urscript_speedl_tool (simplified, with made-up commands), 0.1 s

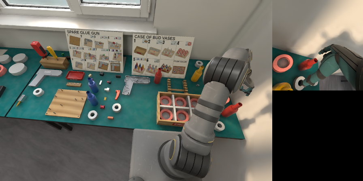R 553 562 361, 0 100 0, 81 0 -58, 61, tips 13 -11 103, 13 89 104, 5 37 63. Base. Head 4 57. Camera 770, 0 84 54, 100 0 0

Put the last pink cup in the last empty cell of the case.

speedl(in_tool([0.076, 0.007, 0.142, 0.00, 0.00, 0.00]), a=5)
rq_move(59)
set_thumb([0.000, 0.000, 0.000])
set_index([0.000, 0.000, 0.000])
set_middle([0.000, 0.000, 0.000])
set_base([0.000, 0.000, 0.00])
set_head([0.00, 0.00])
